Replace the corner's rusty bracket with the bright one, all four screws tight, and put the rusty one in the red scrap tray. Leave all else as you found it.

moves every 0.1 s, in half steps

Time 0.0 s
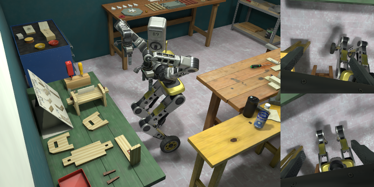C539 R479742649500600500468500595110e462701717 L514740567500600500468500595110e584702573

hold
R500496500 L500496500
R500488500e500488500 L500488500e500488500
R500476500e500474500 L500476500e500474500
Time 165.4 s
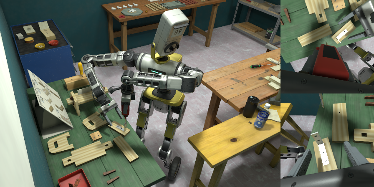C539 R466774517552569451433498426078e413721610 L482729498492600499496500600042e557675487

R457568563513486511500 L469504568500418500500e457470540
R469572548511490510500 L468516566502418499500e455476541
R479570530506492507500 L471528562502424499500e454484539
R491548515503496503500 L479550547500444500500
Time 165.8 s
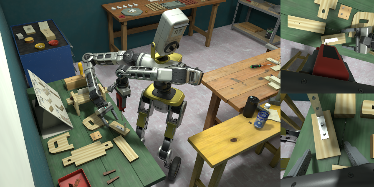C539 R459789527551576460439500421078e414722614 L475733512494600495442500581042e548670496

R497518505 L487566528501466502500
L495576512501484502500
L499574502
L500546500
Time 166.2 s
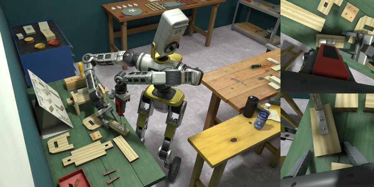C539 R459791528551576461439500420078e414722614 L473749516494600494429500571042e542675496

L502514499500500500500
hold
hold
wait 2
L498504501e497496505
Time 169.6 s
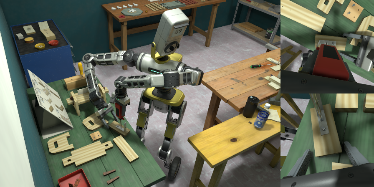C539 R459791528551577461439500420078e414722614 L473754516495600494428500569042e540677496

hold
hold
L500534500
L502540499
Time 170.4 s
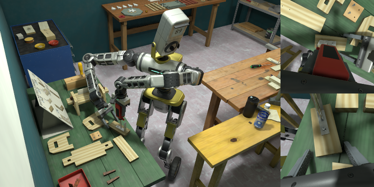C539 R459791528551577461439499420078e414722614 L473755516495600494428500569042e540678496

L500542500
hold
L500544500
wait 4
L502534499
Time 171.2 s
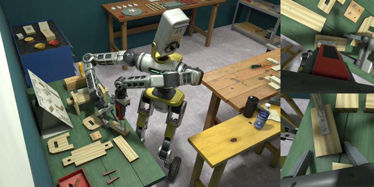C539 R459791528551577461439499420078e414722614 L473755516495600494427500568042e540678496

L502520499
L500508500
L500496500
L499478502e503484505
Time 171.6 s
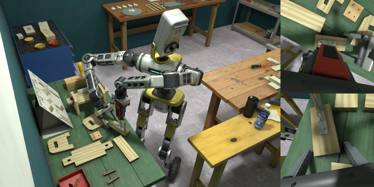C539 R458791528551577461439500420078e414722614 L473755516495600494429500570042e541678496

L493462506
L477470516
L465490526
L473500522
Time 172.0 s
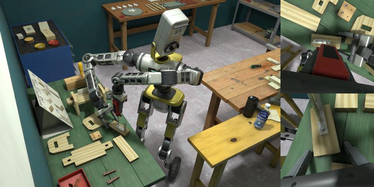C539 R459791528551577461439500420078e414722614 L468750520495600495429500570042e538676499

hold
hold
hold
hold
hold
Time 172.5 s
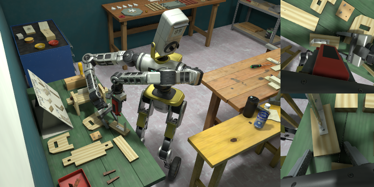C539 R459791528551577461439500420078e414722614 L468750520495600494429500570042e537677500

L500508500
L500514500
L500514500
L500510500
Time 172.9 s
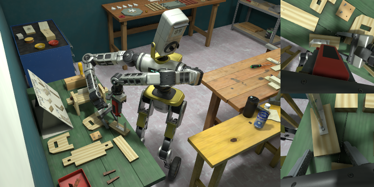C539 R459791528551577461439500420078e414722614 L468752520494600495429500570042e536678500

hold
L500508500
L500512500
L500516500
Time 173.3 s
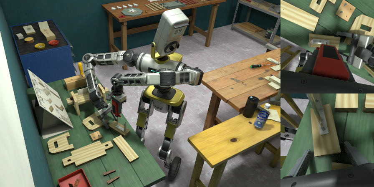C539 R459791528551577461439500420078e414722614 L468753520494600495428500570042e536678500

L500520500500502500500
L500524500
hold
L500526500
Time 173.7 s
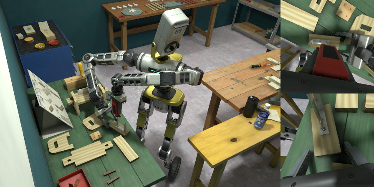C539 R459791528551577461439500420078e414722614 L468753520494600495429500570042e536678500

L500528500
hold
L500528500
L500528500
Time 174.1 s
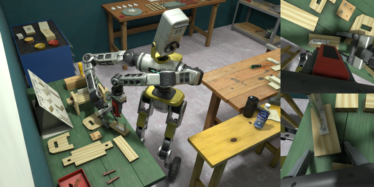C539 R459791528551577461439500420078e414722614 L468753520494600494429500570042e536679500

L500528500
L500528500
L500530500
hold
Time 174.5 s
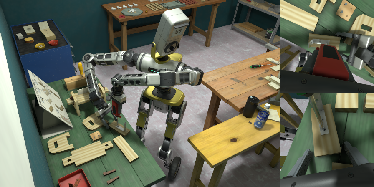C539 R459791528551577461439500420078e414722614 L468754520494600494428500570042e536679499

L500530500
L499530498
L499530498
L500530500e496506501
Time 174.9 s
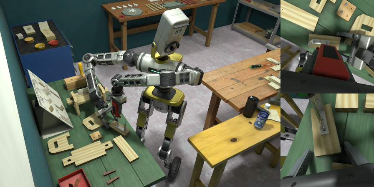C539 R459791528551577461439500420078e414722614 L468754520494600495428500570042e536679499

L500530500
hold
hold
hold
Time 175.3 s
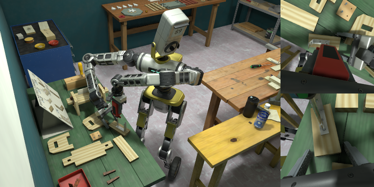C539 R459791528551577461439500420078e414722614 L468754520494600495428500570042e536679500

hold
hold
hold
L500534500
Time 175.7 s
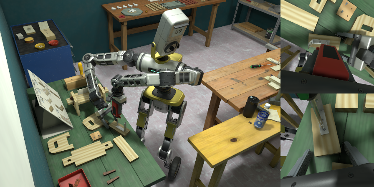C539 R459791528551577461439500420078e414722614 L468755520494600495428500570042e536679500

L500542500
L500544500
hold
L499544498
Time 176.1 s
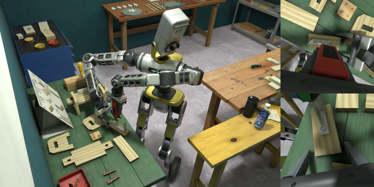C539 R459791528551577461439499420078e414722614 L468755520494600494428500569042e535679500

hold
L500544500
hold
L500546500
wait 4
L500534500
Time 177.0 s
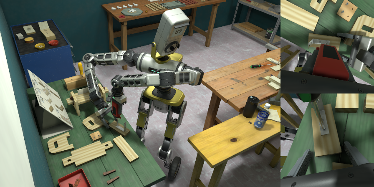C539 R459791528551577461439499420078e414722614 L468755520494600494427500568042e535679500

L500522500
L500510500
L500496500
L500480500
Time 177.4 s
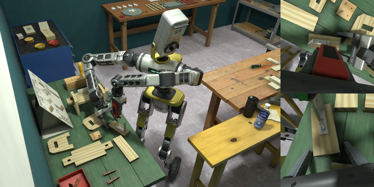C539 R458791528551577461439500420078e414722614 L468755520495600495429500570042e536679500

L500464500
L500454500e508474508
L500454500
L500468500
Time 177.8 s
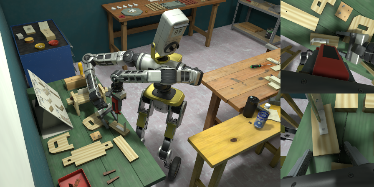C539 R459791528551577461439500420078e414722614 L468746520494600495429500571042e537675501

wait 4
L500500500
hold
L500500500
L500500500
hold
hold
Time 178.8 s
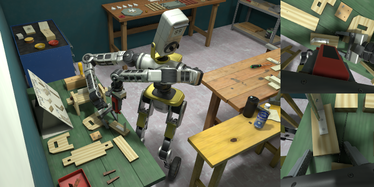C539 R459791528551577461439500420078e414722614 L468746520494600495429500571042e538675501

L511462480500502500500
L522432457500506500500
L535436429501508502500
L545468412500512500500e560490461
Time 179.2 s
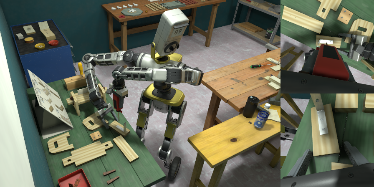C539 R459791528551576461439500420078e414722614 L472736512494600495432499573042e545672497

L548488400498512501500
L548494400498512501500
L550498400500512500500
L550500400500512500500
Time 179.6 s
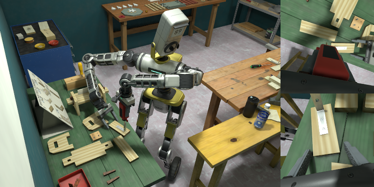C539 R459791528551576461439500420078e414722614 L482734491493600495439499579042e558674487

L550500400498512501500e551512474
L550498400498512499500
L548496400500512500500
L550500400500514500500
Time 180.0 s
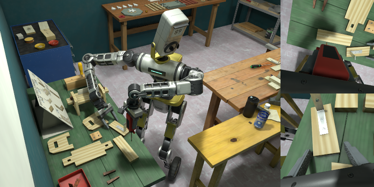C539 R459791528551576461439500420078e414722614 L493734469492600496446499584042e568678482

L550498400498514501500
L549498402498512501500e526516489
L548498400498512501500e514514492
L549502402498512501500e506518490
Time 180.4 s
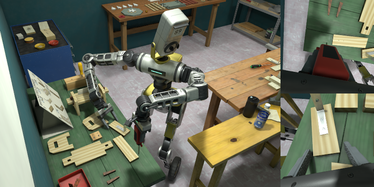C539 R459791528551577461439500420078e414722614 L502734451492600496454500589042e574682479

L545514412500512500500e502524491
L535522429499510498500
L520518459
hold
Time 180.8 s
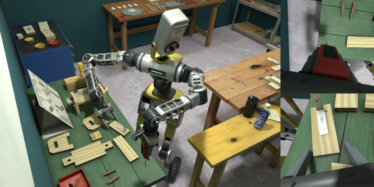C539 R459791528551577461439500420078e414722614 L511738433492600497461499592042e573687477

hold
hold
hold
hold
L498496501
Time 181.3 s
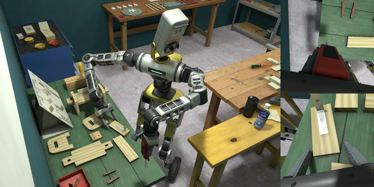C539 R459791528551577461439500420078e414722614 L511738433492600497461500592042e573687478

hold
L498496501
hold
hold
R501500502500504500500
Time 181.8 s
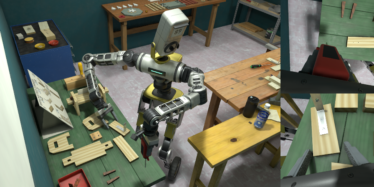C539 R459791528551577461439500421078e414722614 L510738433492600497461500592042e573687478

R503500503502508499460
R503500503502506499460
R501500502500502500460
R498500501500500500490
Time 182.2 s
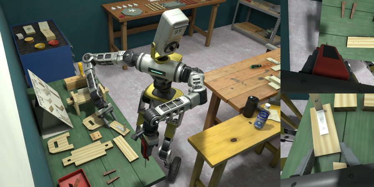C539 R459791528550577459437500423059e414722615 L510738433492600497461500592042e573687478

R500500500500500500490
R500500500500500500490
hold
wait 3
R501482498
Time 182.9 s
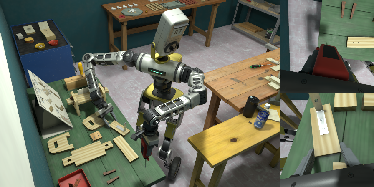C539 R459791528550577460436501423059e414722615 L510738433492600497461500592042e573687478

R501464498
R501446498498500501500
R504436493495496503500
R518436466479476516500
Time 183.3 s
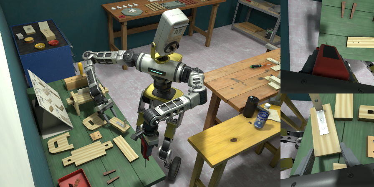C539 R459780527549577459439497421059e414719617 L510738433492600497461500592042e573687478

R534444439463452531500
R543454422453438540500
R544462418447434541500e495518421
R544468416445432542500
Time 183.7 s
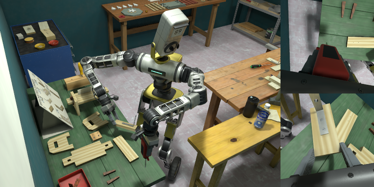C539 R468771510546576454486455412059e413722603 L510738433492600497461500592042e573687478

R544470418445432544500
R544470418447434543500
R544470418447434543500
R545470420448434545500 L501498502
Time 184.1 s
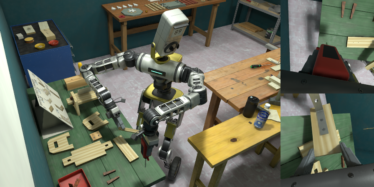C539 R477765495546573449537432437059e415725585 L510738433492600497461500592042e573687478

R545470420449436549500
R544472418450438553500e527484414
R544472418450440555500e530478418
R542470418450440555500
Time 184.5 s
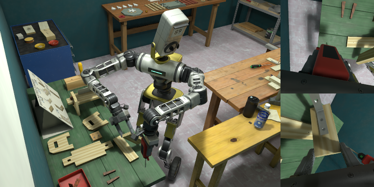C539 R487759475543570443584446497059e420723567 L510738433492600497461500592042e573687478

R543470420450438553500
R544474418450438553500
R543484422452442552500
R534512439461454541500
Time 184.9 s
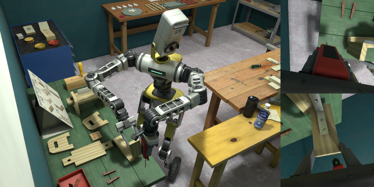C539 R497755458543566438587488548059e429720552 L510738433492600497461500592042e573687478

R521538461474470528500e527500470
R507534481487484514500e514496484
Re503492495
hold
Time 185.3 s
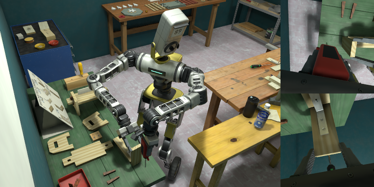C539 R498760454544564437582501557059e433720548 L510738433492600497461500592042e573687478

hold
R501500502
R501502502
R498504507
R494508510502502499500
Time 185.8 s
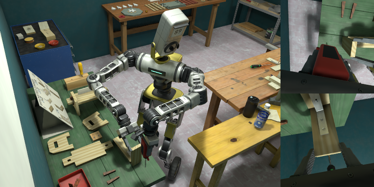C539 R499760455544564437582500557059e433720548 L510738433492600497461500592042e573687478

R492506510
R494504510
R498502507
R499502504
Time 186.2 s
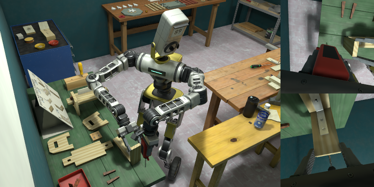C539 R497762457543565437583500556059e431720549 L510738433492600497461500592042e573687478

hold
hold
R500500500
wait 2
R500500500500500500523
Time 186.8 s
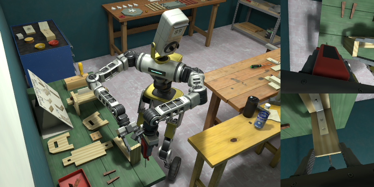C539 R497762457543565437583500556059e431720550 L510738433492600497461500592042e573687478

hold
hold
hold
R499498504
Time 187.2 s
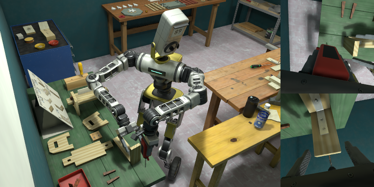C539 R497762457543565437583500556082e431720549 L510738433492600497461500592042e573687478

R490484517
R479468530
R472462536
R476464535
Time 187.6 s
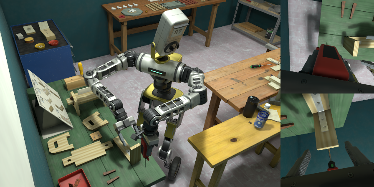C539 R493756463543565437583500556082e427717554 L510738433492600497461500592042e573687478

R487478520
R496492507
hold
hold
R473510514520530480460
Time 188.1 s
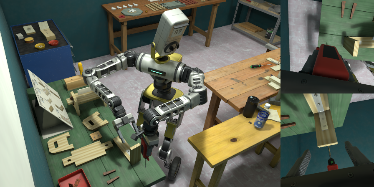C539 R492754465543565437583500556082e425716557 L510738433492600497461500592042e573687478

R445522527540560463460
R433528534548572454460
R437526535548572454478
R437528535550574454500
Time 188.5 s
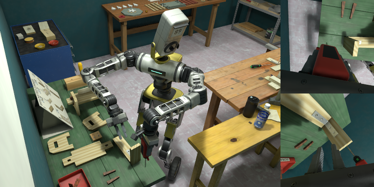C539 R479759471535573441592462507020e421718564 L510738433492600497461500592042e573687478

R437526535550574454500e485498529
R437528535550574454500e485494529
R437526535548574454500
R437524535545578459500
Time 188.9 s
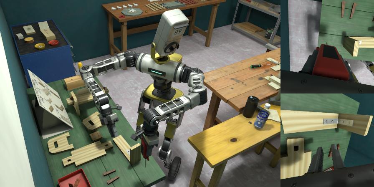C539 R466765479531581451561443445020e417718571 L510738433492600497461500592042e573687478

R437524535542582464500
R437526535539584469500
R435526536536586472500
R435526536536588474500
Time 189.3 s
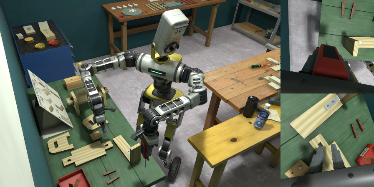C539 R452770486524588458502457410020e415719577 L510738433492600497461500592042e573687478

R437526535536590474500e493492520
R437528535536588474500
R439532535536586474500
R449546532531574477500 L500498500
